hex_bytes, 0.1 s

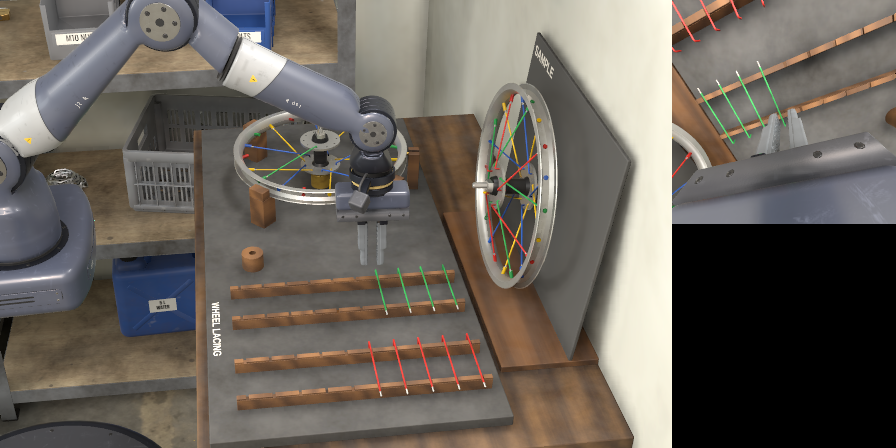R 54 944 1310, 1 99 -10, -100 1 -4, 14. Base. Camera 1036, 0 56 83, 100 0 0

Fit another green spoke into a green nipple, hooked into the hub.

8577DF87B8088097CBDEB800800800
